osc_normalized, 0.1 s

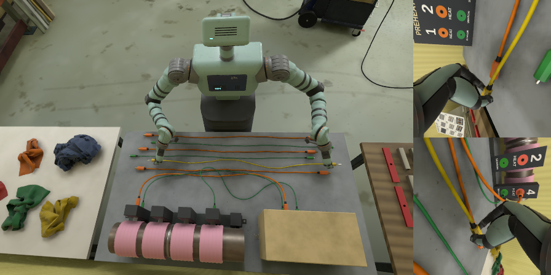R 396 -395 893, 2 -57 -82, 100 4 -1, 5, tips 13 25 104, 13 49 106, 5 37 60. L 394 532 896, 2 58 -82, -100 4 1, 4, tips 12 -28 104, 13 -52 105, 5 -36 60. Base. Camera 826 26 2059, -44 -11 -89, -6 99 -9

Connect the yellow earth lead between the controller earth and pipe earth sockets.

[0.018, 0.085, 0.074, -0.007, 0.019, 0.097, 1.00, 0.000, 0.000, 0.000, 0.000, 0.000, 0.000, 0.000, 0.001, -0.010, 0.012, -0.061, 0.106, 0.012, 0.026, -0.089, 0.99, 0.000, 0.000, 0.000, 0.000, 0.000, 0.000, 0.000, 0.000, 0.000, 0.000, 0.000, 0.000]
